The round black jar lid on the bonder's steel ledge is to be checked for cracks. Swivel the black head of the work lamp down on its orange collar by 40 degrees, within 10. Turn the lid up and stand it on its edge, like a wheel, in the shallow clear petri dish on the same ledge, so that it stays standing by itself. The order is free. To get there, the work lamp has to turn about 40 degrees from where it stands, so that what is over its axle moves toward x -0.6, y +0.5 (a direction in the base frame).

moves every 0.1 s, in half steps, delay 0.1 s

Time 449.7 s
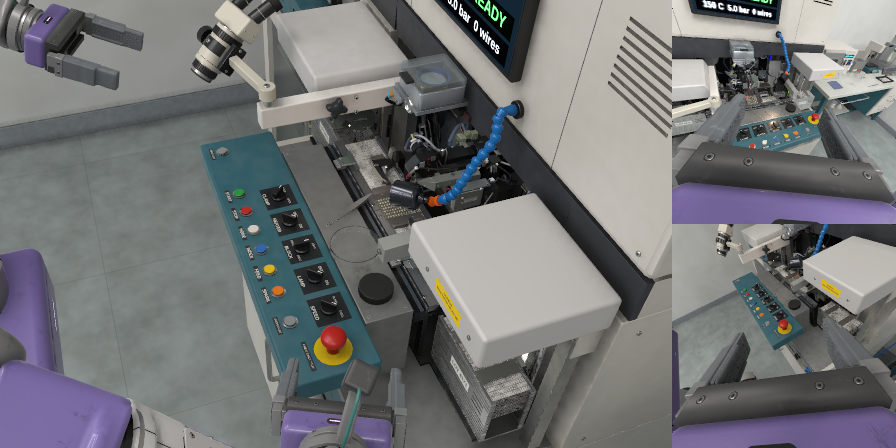C545 R502660356508543590600501491094e442585302 L425644476596524487487499401094e359571438

hold
L500502500
L504508501501502503500
L513520502499504509500
L522534503500504514500
L531546504500506519500
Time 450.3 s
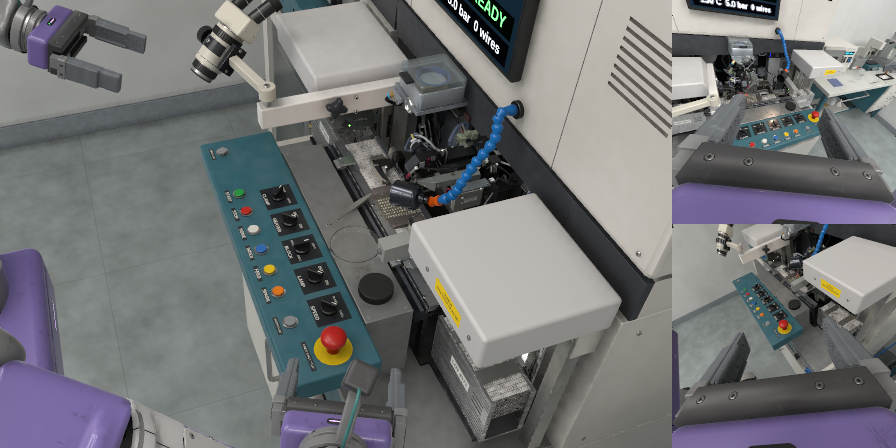C545 R502660356508543590600501491094e442585302 L427646476595527486486499401094e359571439

L540558505502508523500
L546568506506510528500
L553574506509512530500
L562576505514512530500
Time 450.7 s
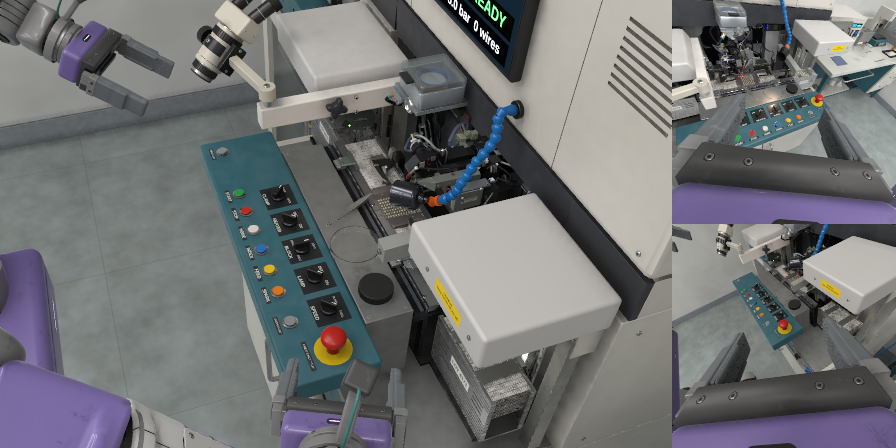C545 R502660356508543590600501491094e442585302 L436660477587546480479498402094e363575450

L570576503518510531500e541522544
L578574501522508531500e553524540
L587568499527508528500e561526535
L595560498531508523500e567528532
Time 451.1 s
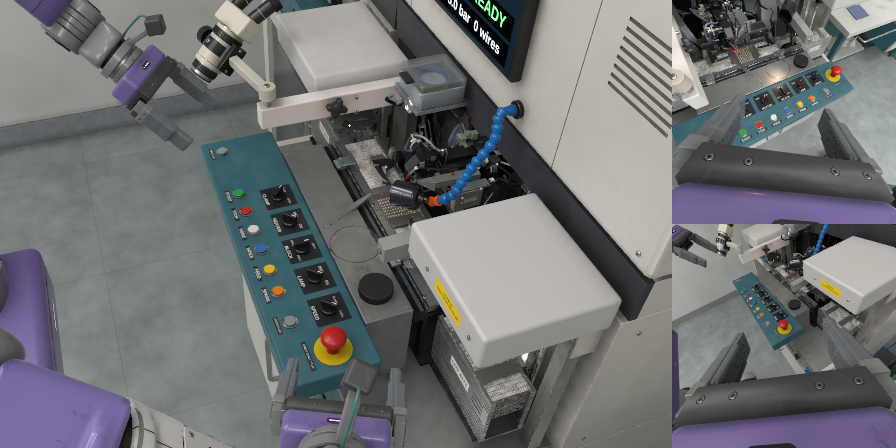C545 R502660356508543590600501491094e442585302 L450675477574564481471505404094e371579457

L601550495535506520500e573528524
L608538489536504514500
L611524480536502507500
L610512471537502503500
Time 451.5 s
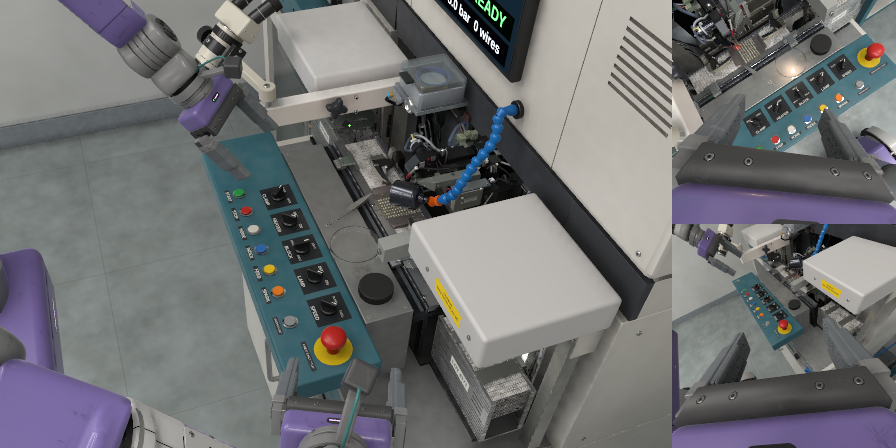C545 R502660356508543590600501491094e442585302 L472686476563577495465523409094e387586463

L606500466535500497500e574524489
L600490460533500493500e571522482
L591484457528498490500
L577484455524498489500
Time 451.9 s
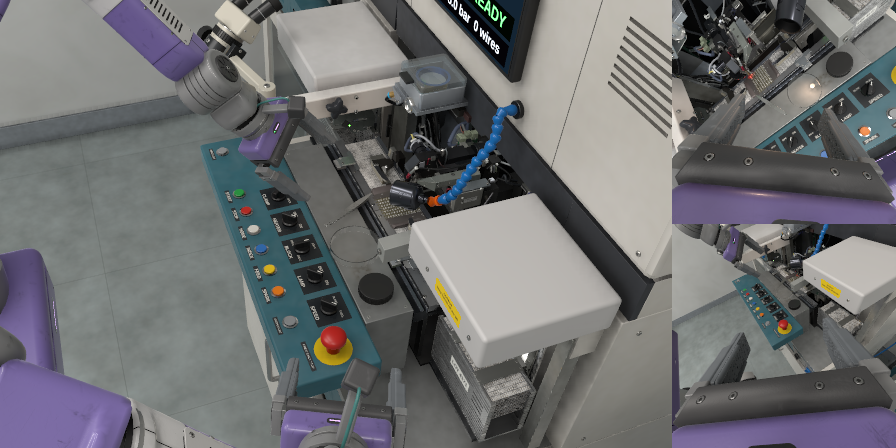C545 R502660356508543590600501491094e442585302 L495687468565575514464546419094e403591460

L563482458521498490500
L550482461515500491500
L534486470510500492500
L522490481506500494500
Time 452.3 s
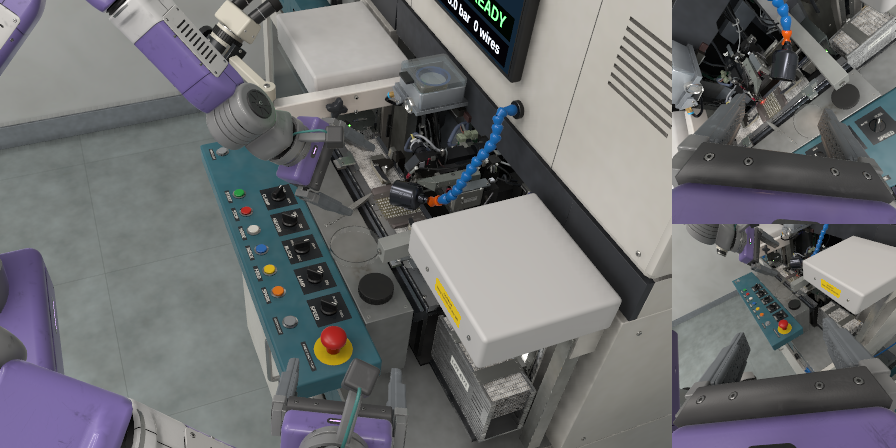C545 R502660356508543590600501491094e442585302 L510684458570567526469561427094e414595456

L511496490504500498500
hold
hold
hold
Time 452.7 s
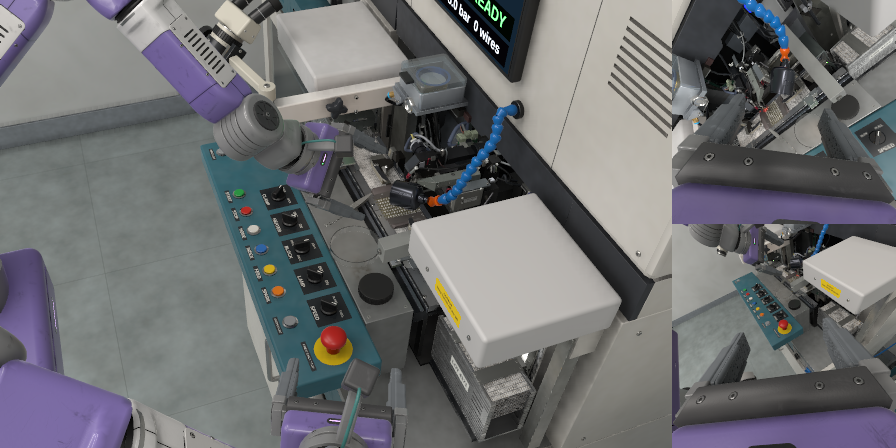C545 R502660356508543590600501491094e442585302 L513683456571564528471564429094e416596454

L514508504500500500468
L531516508500498500500
L546526511
L553532513
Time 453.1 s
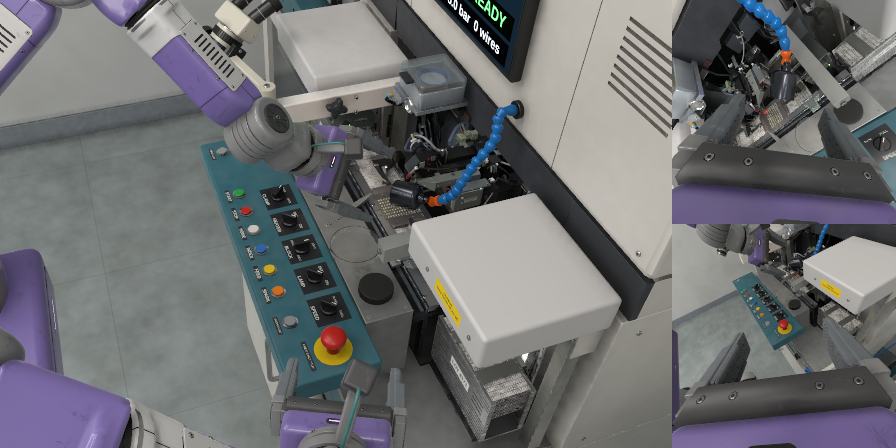C545 R502660356508543590600501491094e442585302 L517685457571564529471564428094e419598454

L551534514
L543530514
L533524512
L523518508
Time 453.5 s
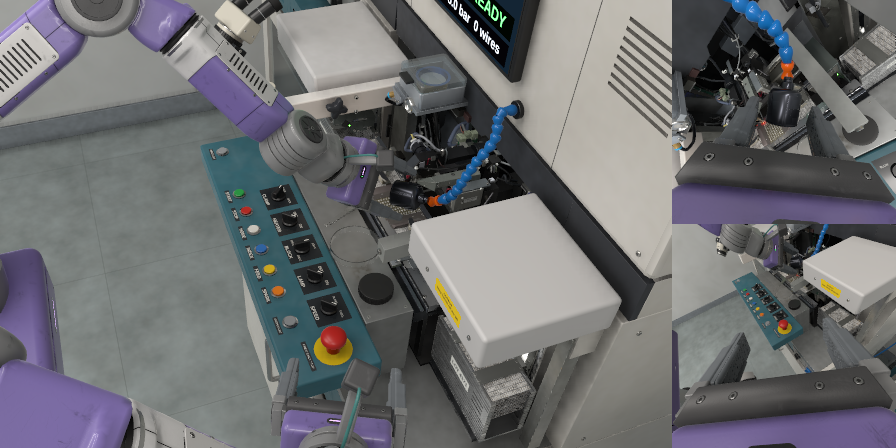C545 R502660356508543590600501491094e442585302 L527692460571565529471564428062e427607453

L512508503
hold
hold
L500500500500498500460
L500500500500498500460
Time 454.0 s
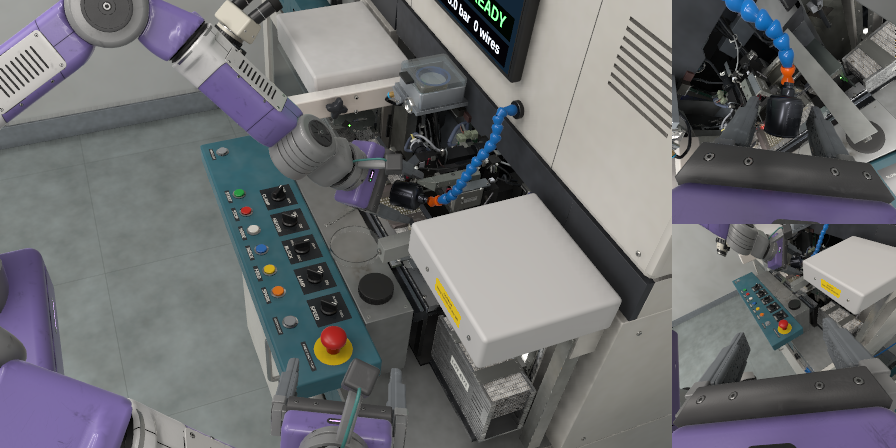C545 R502660356508543590600501491094e442585302 L530694460571564529471564428062e429610452

L500500500500500500460
hold
hold
L500500500500500500460
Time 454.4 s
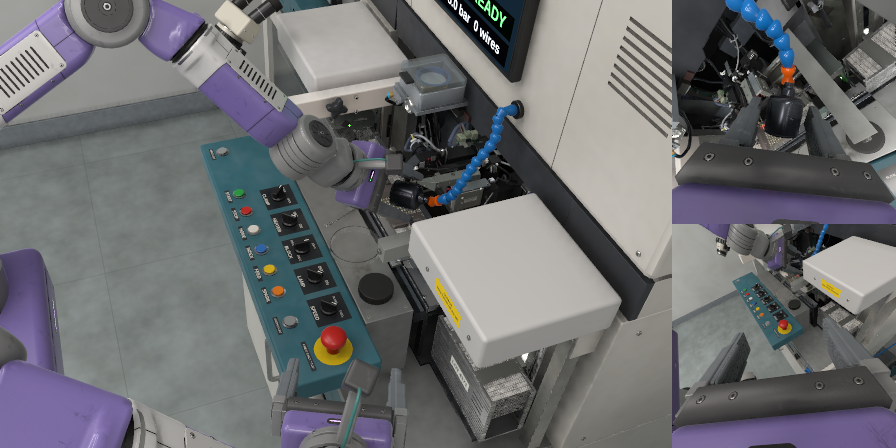C545 R502660356508543590600501491094e442585302 L530694460571564529472564428043e429610452

L500500500500500500490
L500500500500500500490
L500500500500500500490
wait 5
L502502501498504496500
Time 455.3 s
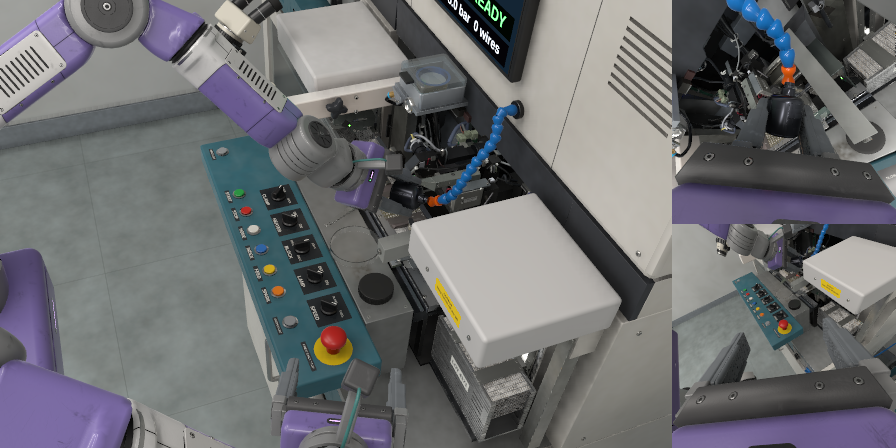C545 R502660356508543590600501491094e442585302 L530694461571564530472564428040e429611452

L503504502496508492500
L505506503494512487500
L505508503493514486500
L506508502493514486500
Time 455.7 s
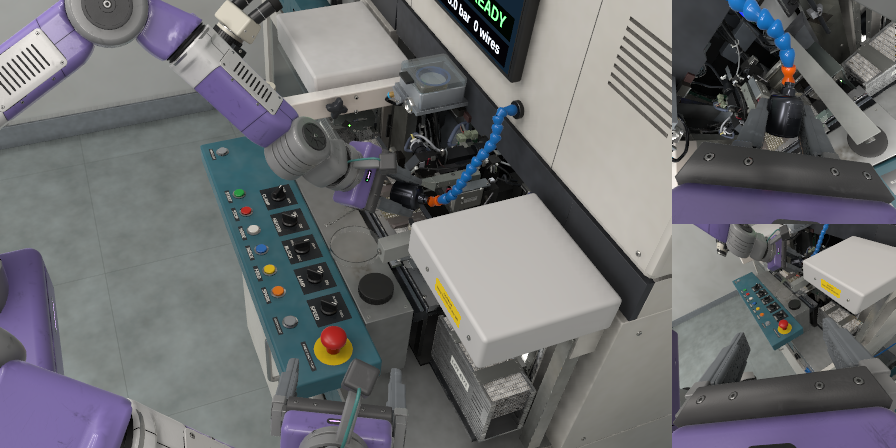C545 R502660356508543590600501491094e442585302 L530694461576560525473564428040e427613457

L506508502493512486500
L506508502493514486500
L506508502493514486500
L507508500493514486500
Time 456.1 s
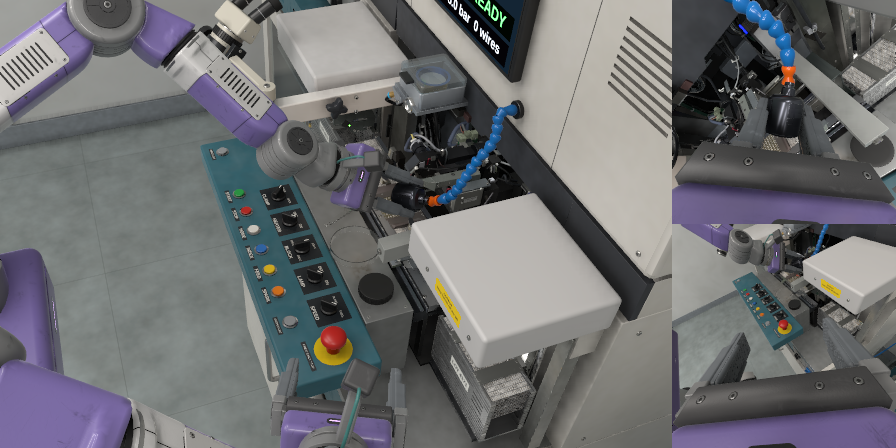C545 R502660356508543590600501491094e442585302 L532696462586550512473564428040e421625471

L507508500493514486500
L507508500493514486500
L507508500493514486500
L508508498493514486500
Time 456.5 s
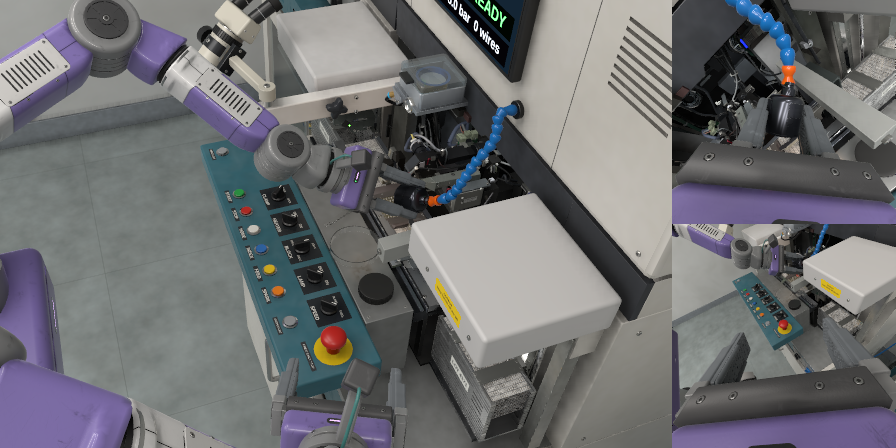C545 R502660356508543590600501491094e442585302 L533697462591541503474563427040e416636477

L508508498493514486500
L508506498494512487500
L508506498494512487500
L509506497494514484500
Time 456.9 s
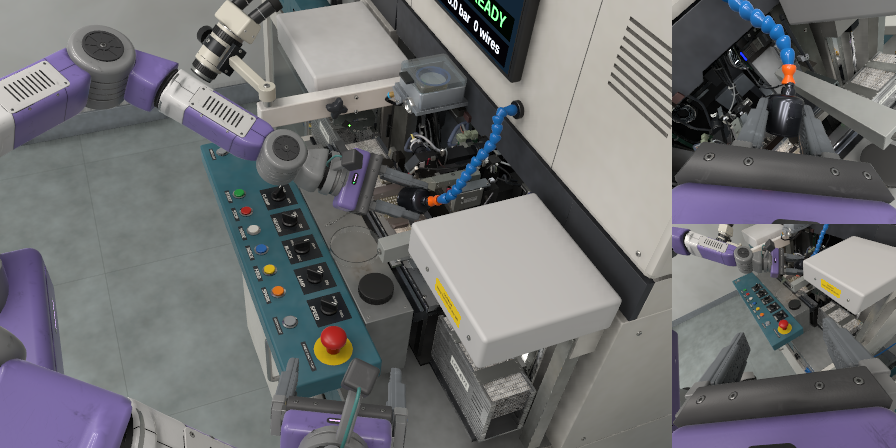C545 R502660356508543590600501491094e442585302 L535698462595530492474563427040e411653482

L509506497494514484500
L508504496494512487500
L507504497495508489500
L503504499496506495500
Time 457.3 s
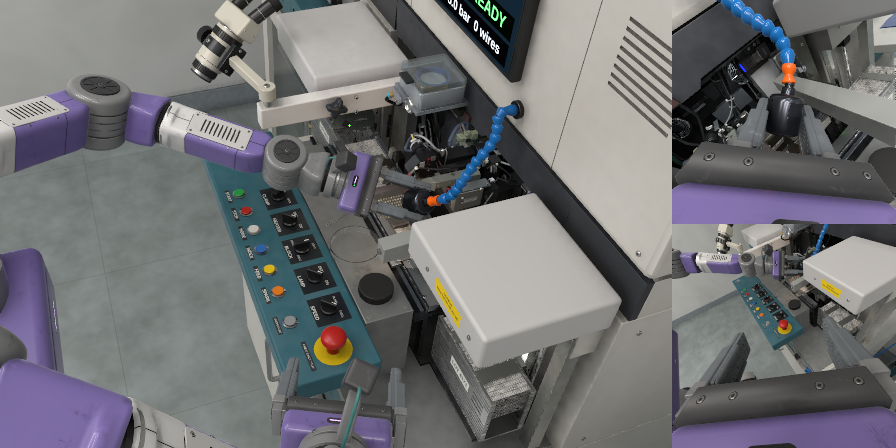C545 R502660356508543590600501491094e442585302 L537699462597517481474563426040e407675478

L501504498498502499500
hold
hold
L500502500500500500510
hold
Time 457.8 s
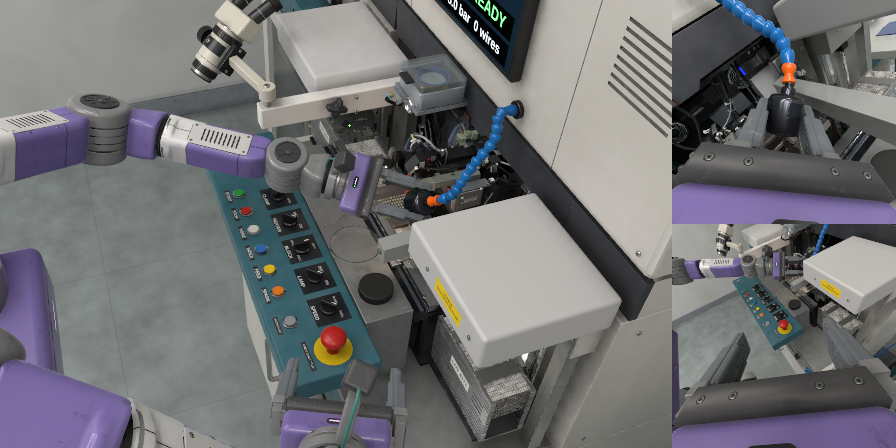C545 R502660356508543590600501491094e442585302 L537699462597515480475562426040e406677478

hold
L500502500
hold
hold
L493500500
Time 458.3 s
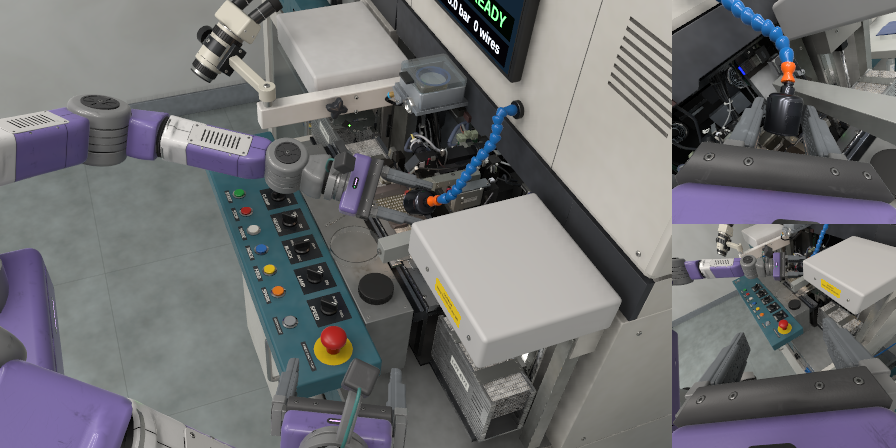C545 R502660356508543590600501491094e442585302 L537699462597515479475562426050e406677478

L482498502
L461494508495498504500
L437492512488494511500
L426498511482490517513
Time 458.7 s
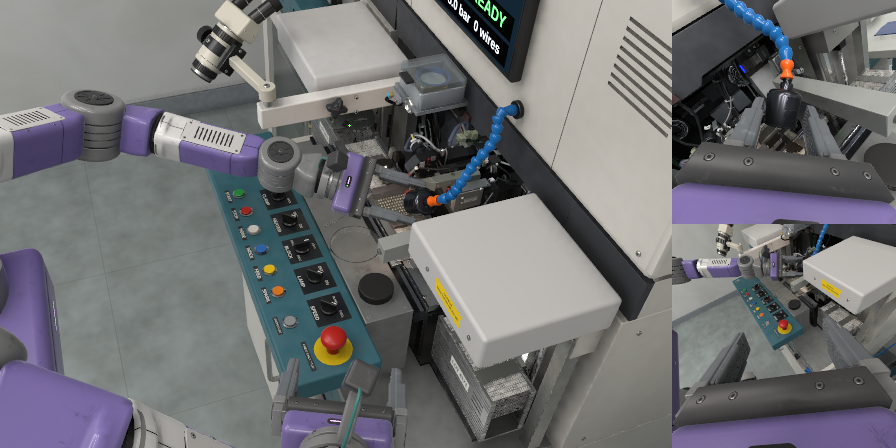C545 R502660356508543590600501491094e442585302 L533699463597516480474561425050e402675481

L426506504477486521500
L433514492476486522518
L442520483475486524500
L451526473473484523500e497438508
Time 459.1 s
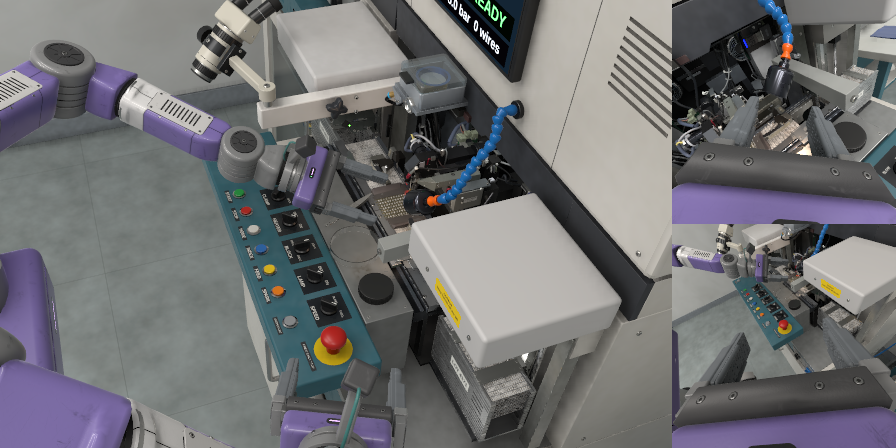C545 R502660356508543590600501491094e442585302 L517700464595527486474545414068e392659489

L458532463475484524500e512448500
L469538453475486524500
L482542447475486524500
L496546447475484524500
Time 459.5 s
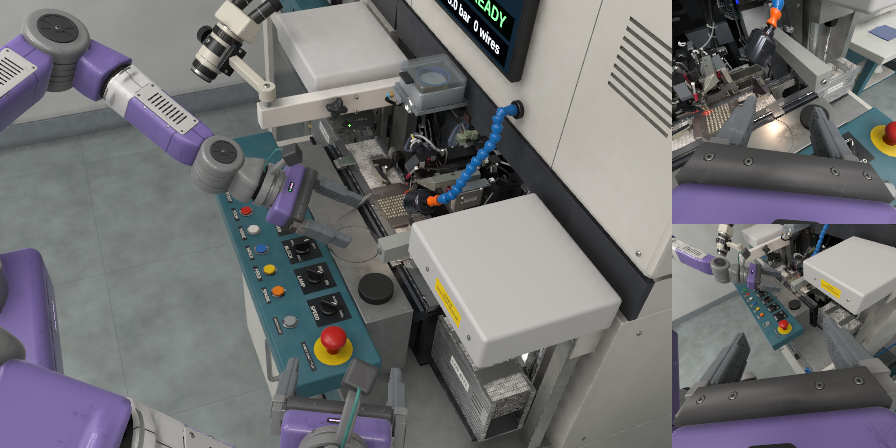C545 R502660356508543590600501491094e442585302 L507708455590543490480520404068e395648489

L508550448476484522500
L517546456481488518500
L521534471488494511500
L518520483
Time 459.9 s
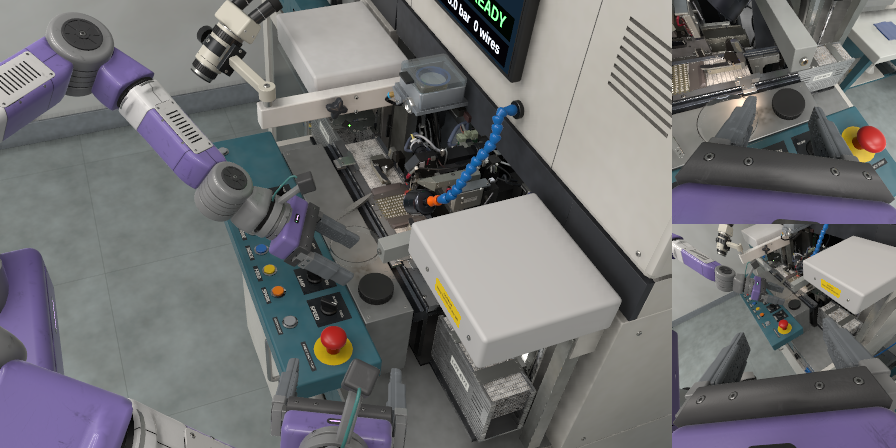C545 R502660356508543590600501491094e442585302 L509718445583555491488502401068e405650485

L509508494499500502500
hold
hold
hold
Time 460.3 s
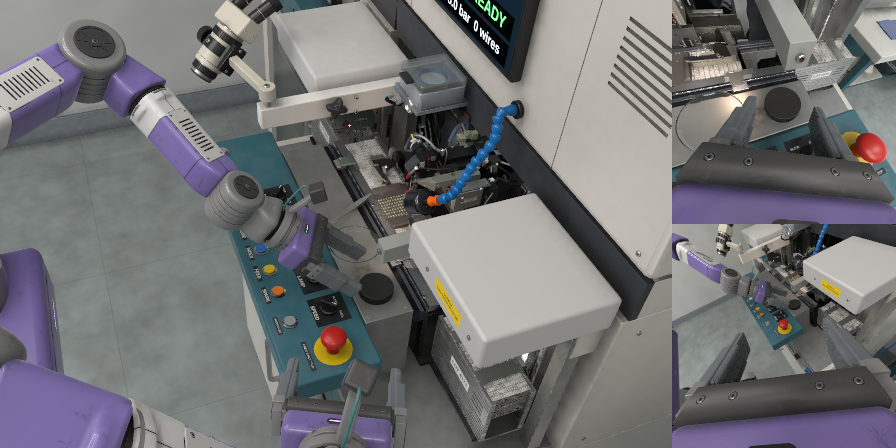C545 R502660356508543590600501491094e442585302 L510719443582556490488500401068e407650484

L513510499500498500500
L525522498
L534528496
L533526498
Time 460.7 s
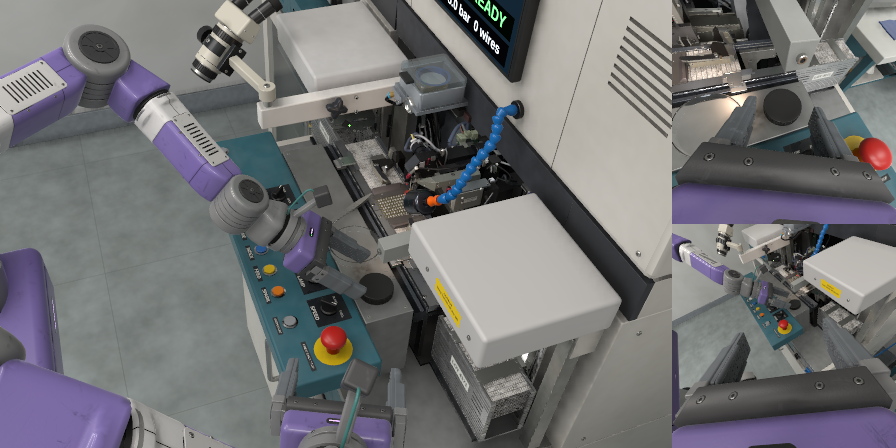C545 R502660356508543590600501491094e442585302 L513722443582556491489500401068e409652483

L525522498
L516516498
L507508500
L503502499
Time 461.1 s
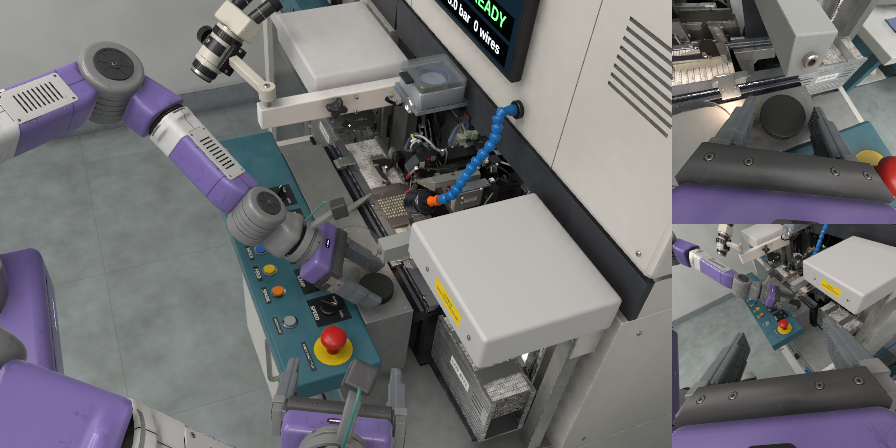C545 R502660356508543590600501491094e442585302 L519727442582556491489500401068e413657479

hold
L500500500500498500495
hold
L500500500500500500495
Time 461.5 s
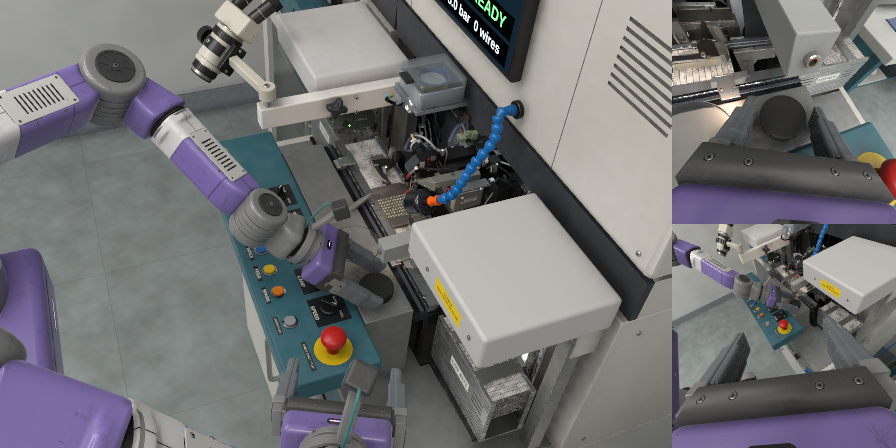C545 R502660356508543590600501491094e442585302 L519727442582556491490500401068e414657479

L500498500500500500495
hold
L500500500
hold
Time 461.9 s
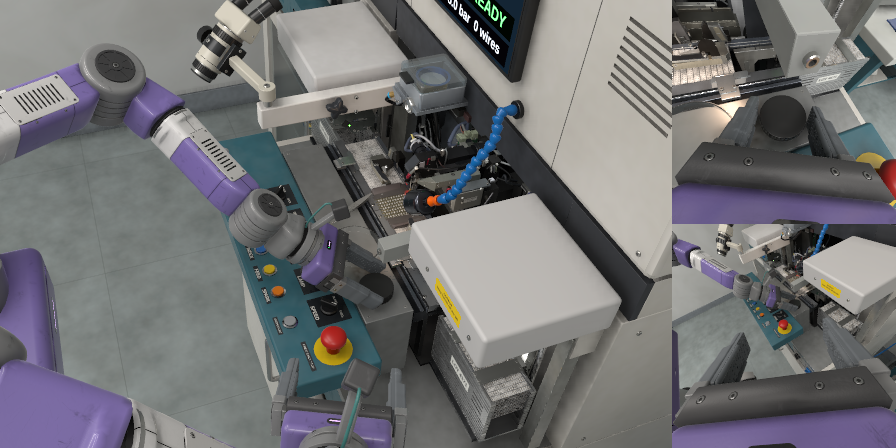C545 R502660356508543590600501491094e442585302 L519727442582556492490500401063e414657479

hold
hold
hold
L500500500500500500495
hold
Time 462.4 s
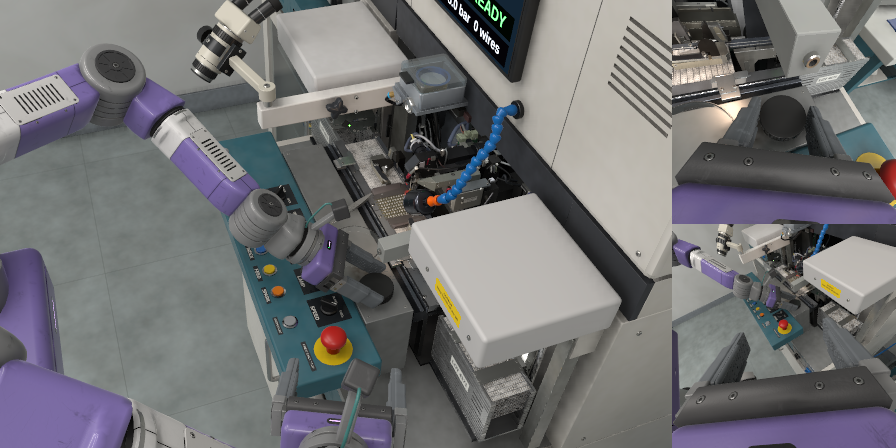C545 R502660356508543590600501491094e442585302 L519727442582556492490500401058e414657479

L500500500500500500495
L500500500500500500504
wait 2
L491492499
L482484498
L474478500491490503500
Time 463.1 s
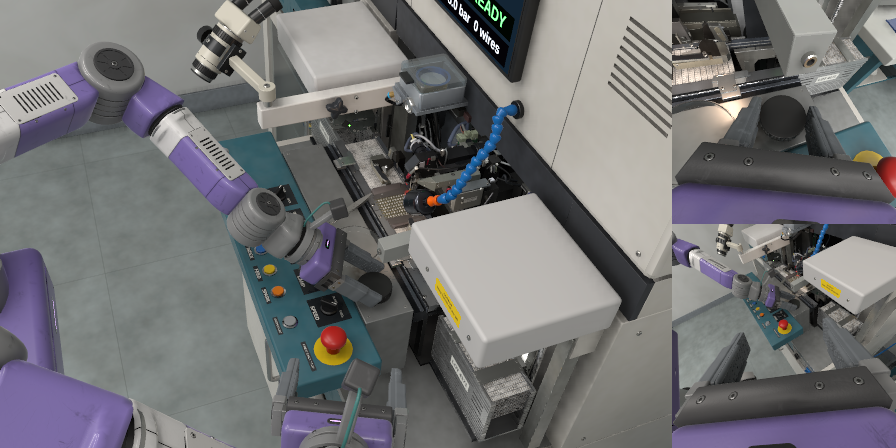C545 R502660356508543590600501491094e442585302 L518726442582556492490500401057e413657480

L469474504480480506500
L473478509470470509500
L481486511465464510500
L485490512462462511500
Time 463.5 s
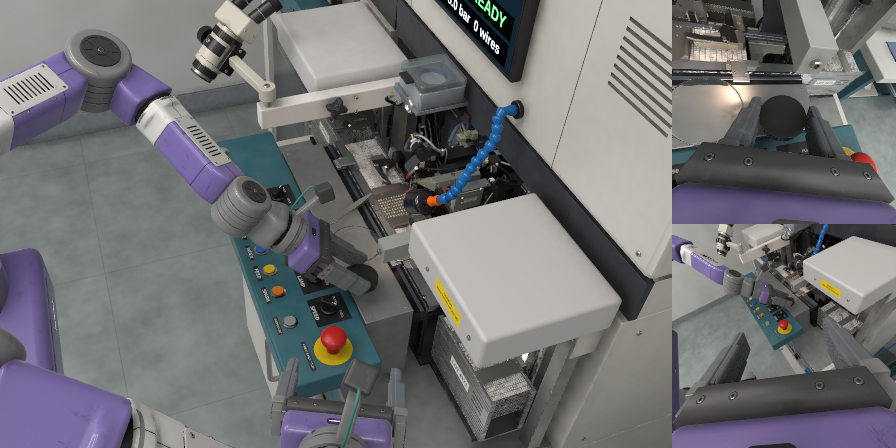C545 R502660356508543590600501491094e442585302 L512721444580560497511480403057e408653483

L486492515462462511500
L487492516463462512500
L489492517463462512500
L491492518463462512500
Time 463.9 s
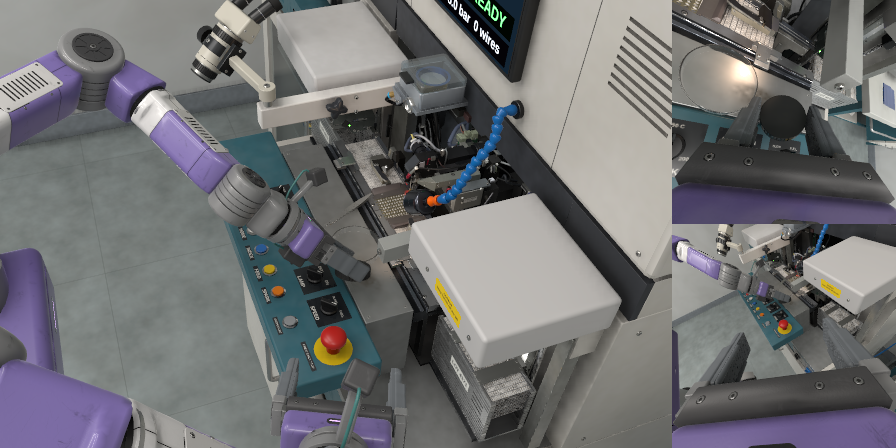C545 R502660356508543590600501491094e442585302 L509719447575566501537459417057e406654484

L492494519462462511500
L492494519463460509500
L491494521463460512500
L494494520463462512500
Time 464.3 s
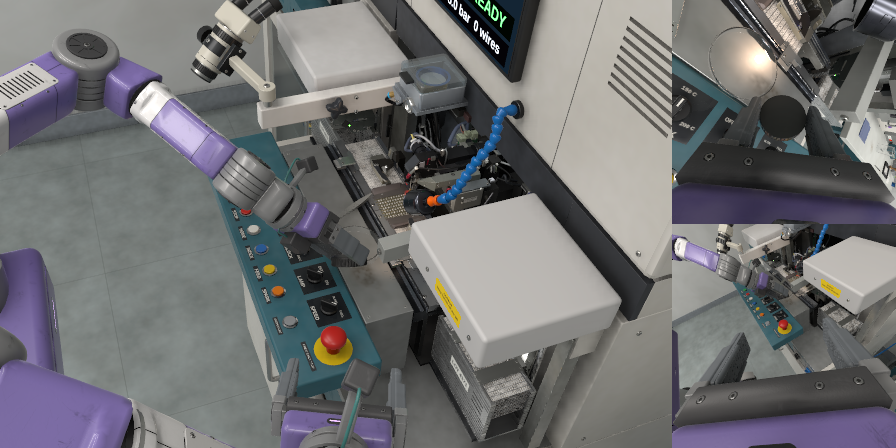C545 R502660356508543590600501491094e442585302 L507717451568574503565442451057e404654485

L497494519462464511500
L498496521462462511500
L498496521463462512500
L498498521465462510500
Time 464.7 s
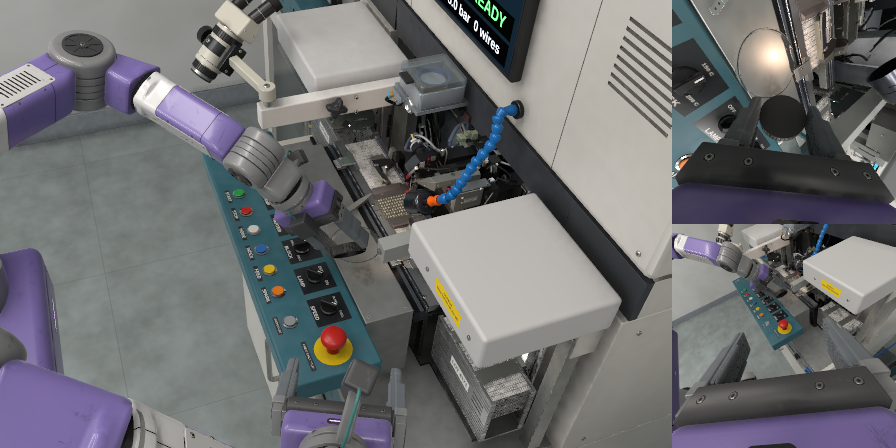C545 R502660356508543590600501491094e442585302 L506716456560580499579440489057e403655485

L500498522465462510500
L501498520462462511500
L502498518462462511500
L502500518463462512500
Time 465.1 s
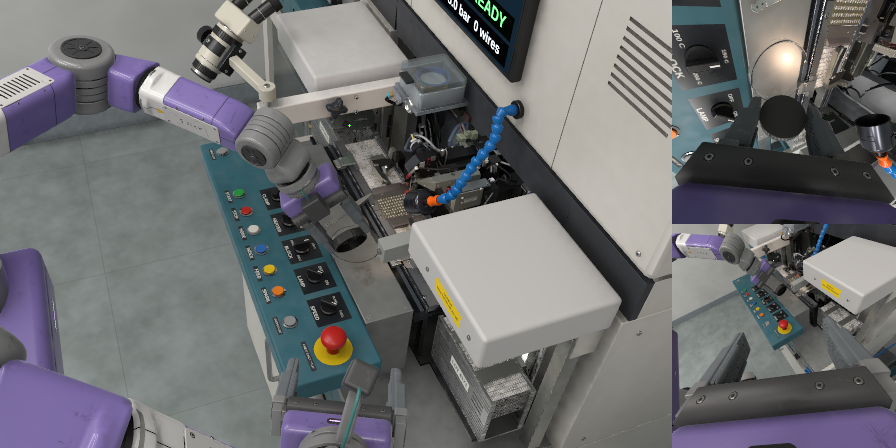C545 R502660356508543590600501491094e442585302 L507716460555583493582447524057e403657485

L502502518463462512500
L505504515463462509500
L505506515462462511500e503522495
L505506515463462512500e504524493
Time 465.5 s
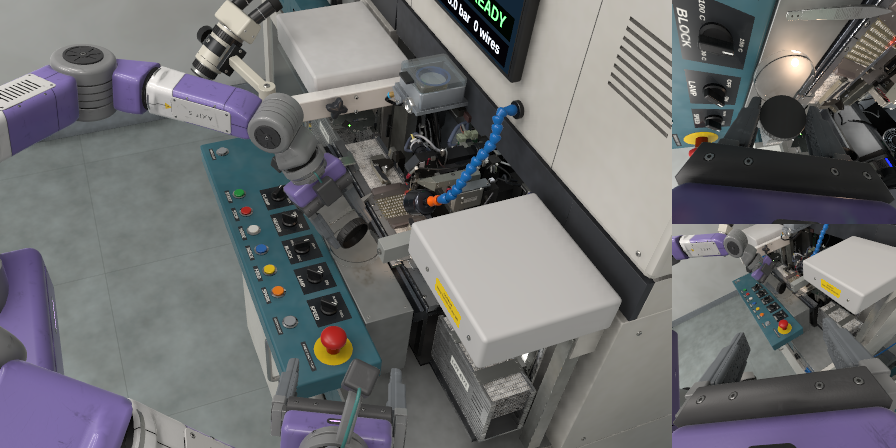C545 R502660356508543590600501491094e442585302 L507717464551585484571469563057e404661484

L504508512463462512500
L504510512465464510500
L503512509468468508500
L502514508480478506500
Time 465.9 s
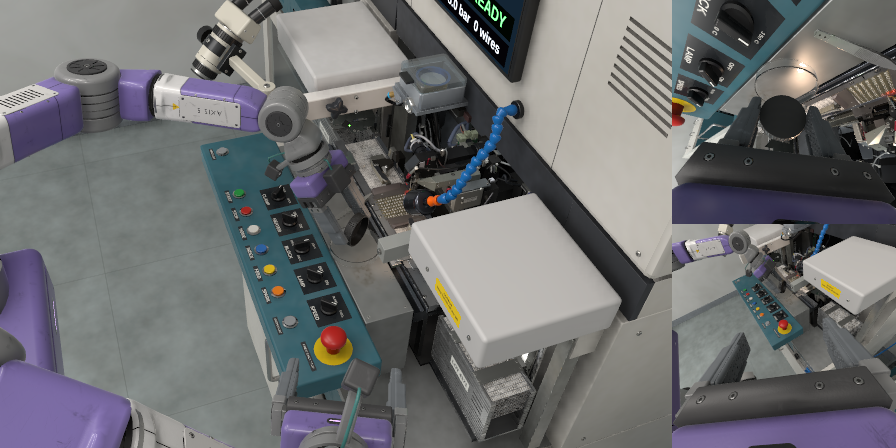C545 R502660356508543590600501491094e441585302 L508718466549584476555492583057e405664483

L501514506489488502500
L501508503494494501500
hold
hold
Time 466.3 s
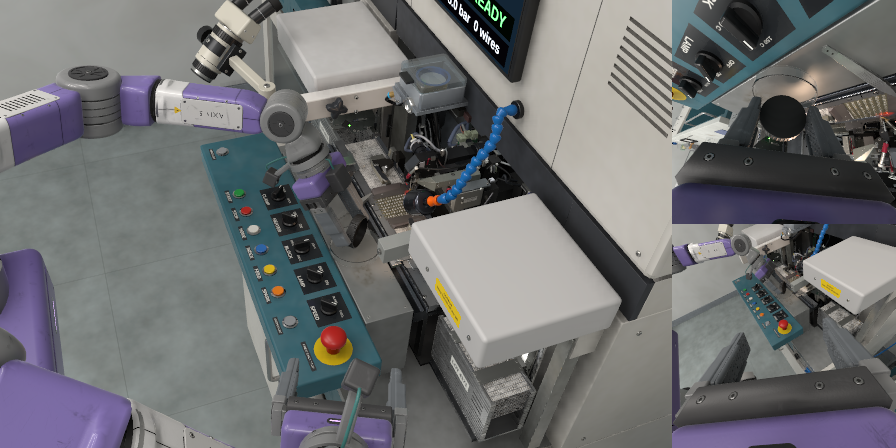C545 R502660356508543590600501491094e441585302 L508721467549583473547500588057e405667482

hold
L502504501502500501500
L502508501
L500510500
L500510500
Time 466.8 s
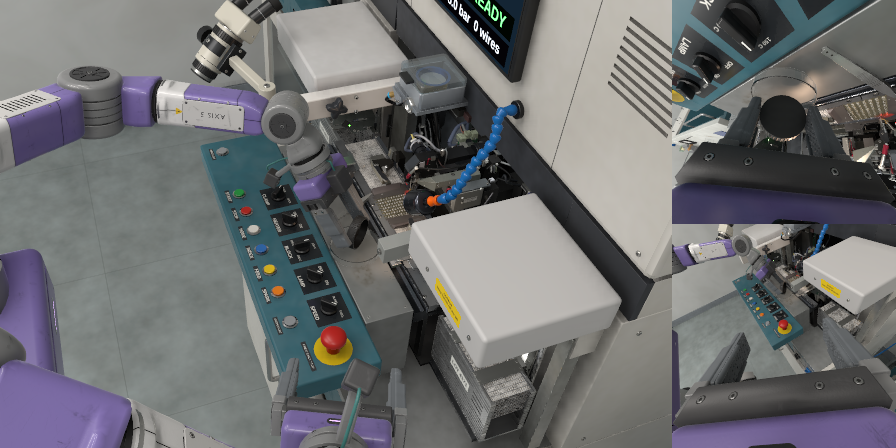C545 R502660356508543590600501491094e442585302 L509722467549583474548500588057e405667482

L499508502
L500506500
hold
L500504500
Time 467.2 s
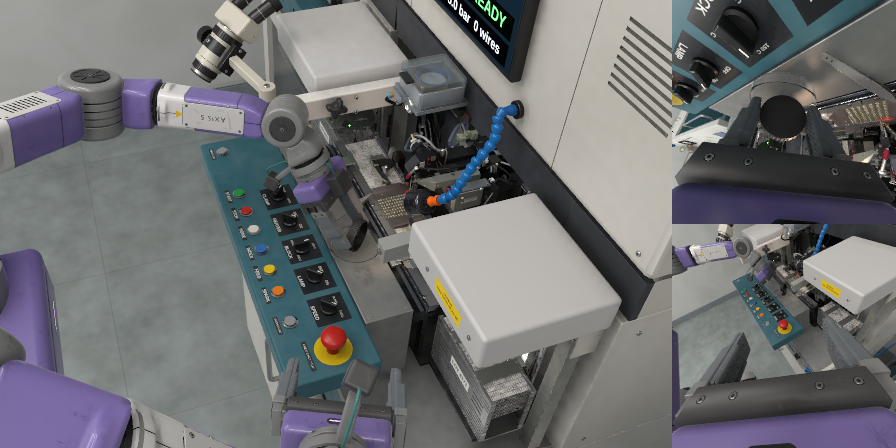C545 R502660356508543590600501491094e441585302 L509723467549583474548500588057e405668482

L500504500
hold
L498504499
L498506499
L500508500
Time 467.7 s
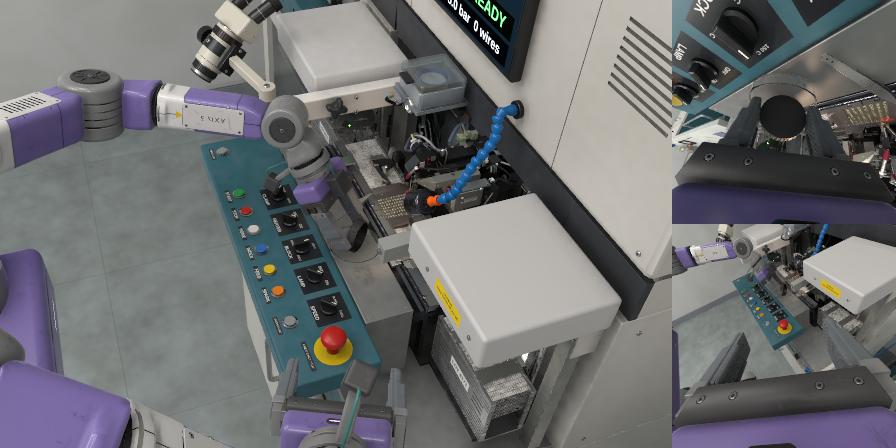C545 R502660356508543590600501491094e442585302 L509723467549583474547500588057e405668482

L500510500
L500500500
hold
hold
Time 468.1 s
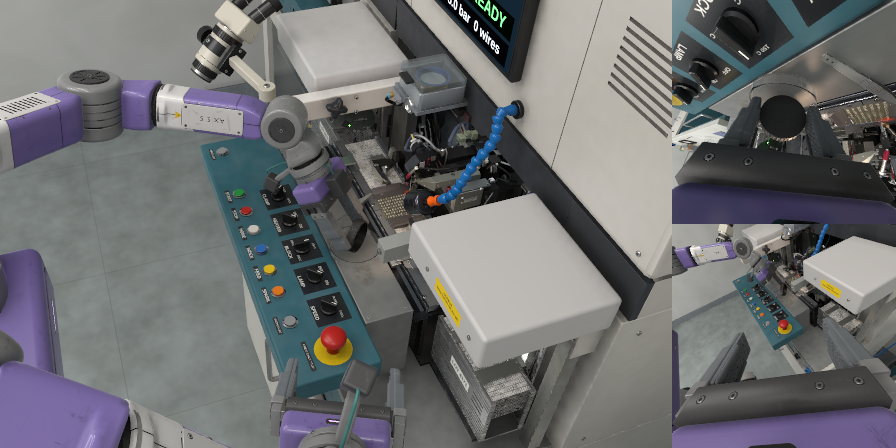C545 R502660356508543590600501491094e442585302 L508723467549583474547500588057e405668482

hold
hold
hold
L500500500500500500510
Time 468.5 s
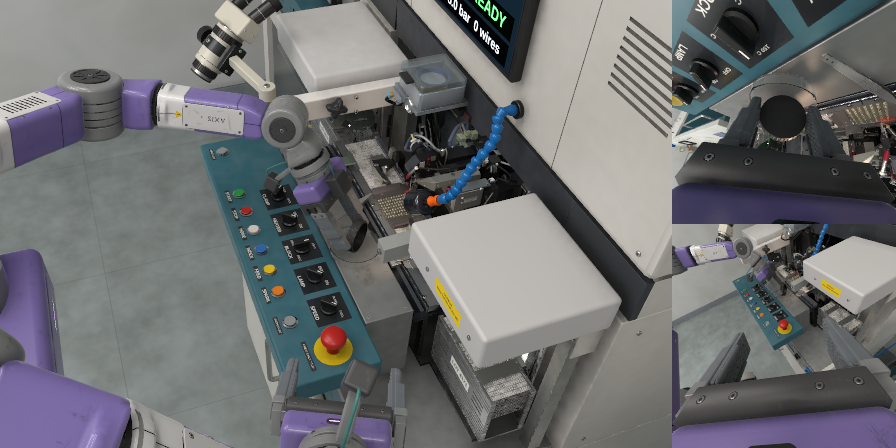C545 R502660356508543590600501491094e441585302 L508723467549583474548500588057e405668482

L500500500500500500503
hold
hold
hold
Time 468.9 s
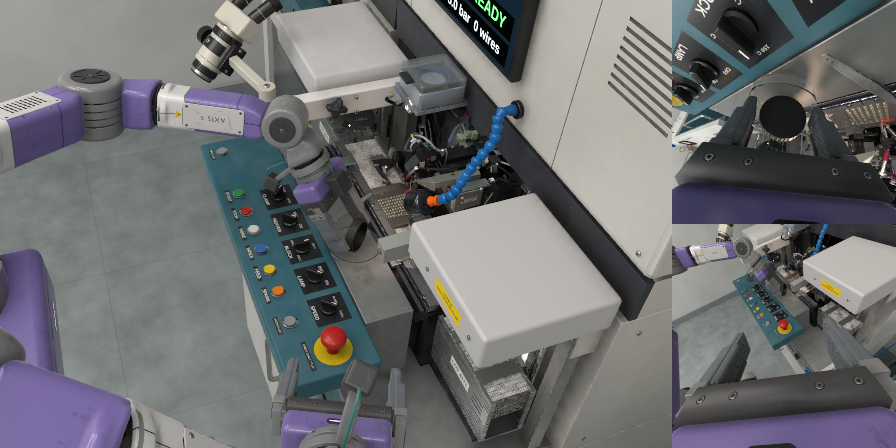C545 R502660356508543590600501491094e441585302 L508723467549583474548500588063e405668482

hold
hold
hold
hold
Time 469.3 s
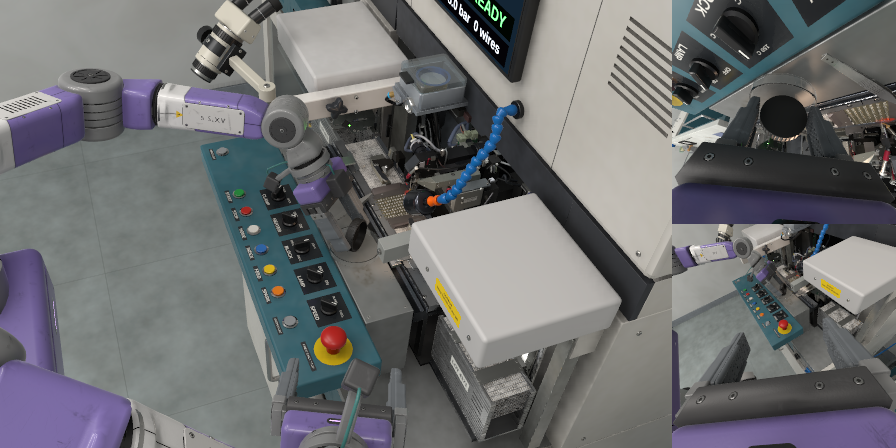C545 R502660356508543590600501491094e441585302 L509723467549583474548500588060e405668482

hold
hold
hold
hold
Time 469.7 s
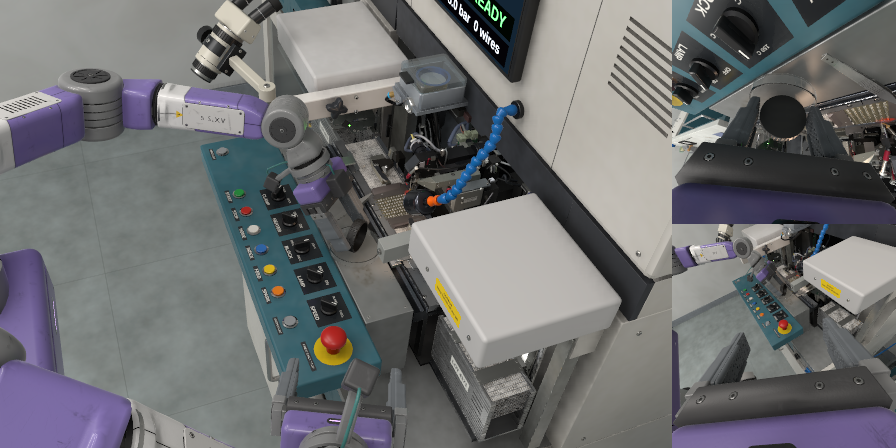C545 R502660356508543590600501491094e441585302 L509723467549583474548500588060e405668482

hold
hold
hold
hold
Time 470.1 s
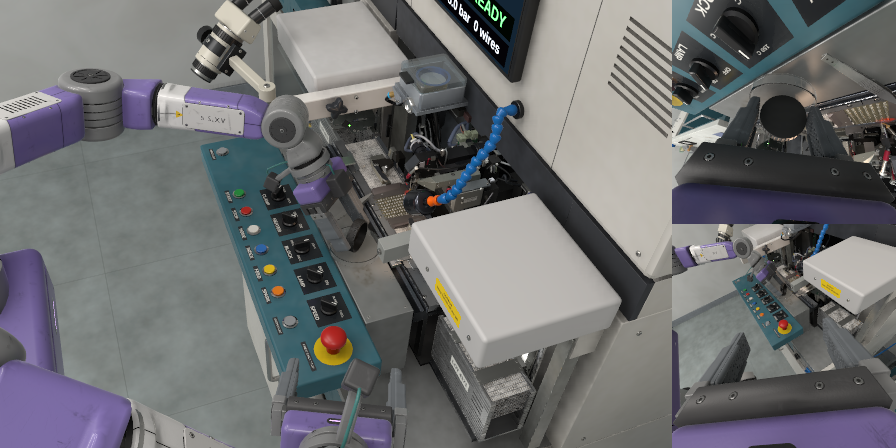C545 R502660356508543590600501491094e441585302 L509723467549583474548500588060e405668482

hold
hold
L500500500500500500520
hold
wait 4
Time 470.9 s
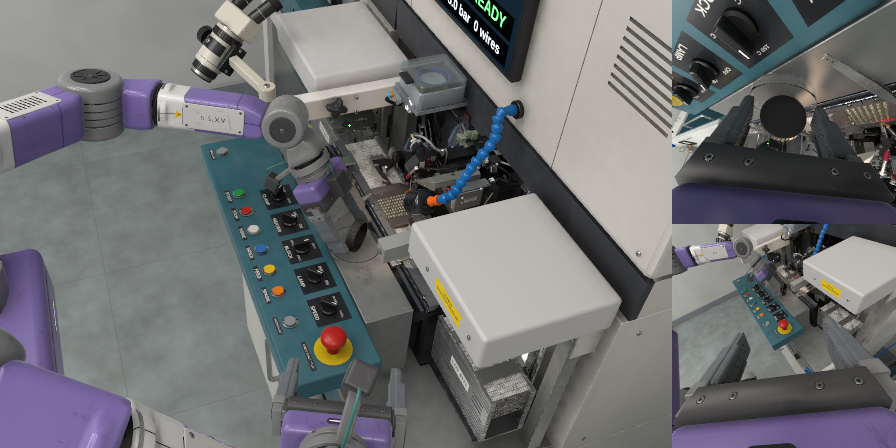C545 R502660356508543590600501491094e441585302 L509723467549583474548500588080e405668482

L500496500
L497488501
L491472503
L485450509
